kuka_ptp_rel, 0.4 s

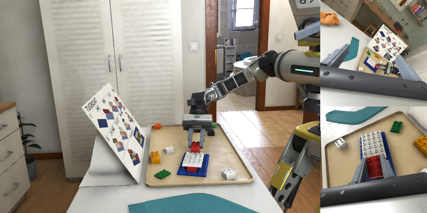R joints 38 52 -49 112 -110 46 -11, 485 -115 863, 45 64 -62, 82 -58 -1, 30. L joints 31 89 22 139 -83 63 61, 360 232 1216, 84 -41 -36, -25 -87 42, 110. Torso joints 358. Base. Camera 935 713 1263, -35 -90 -26, -93 37 -5

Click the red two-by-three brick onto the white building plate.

R: PTP_REL {A1 -0.38, A2 -0.20, A3 -0.21, A4 -0.43, A5 -0.20, A6 -0.48, A7 -0.39}
R: GRIP(0.0)
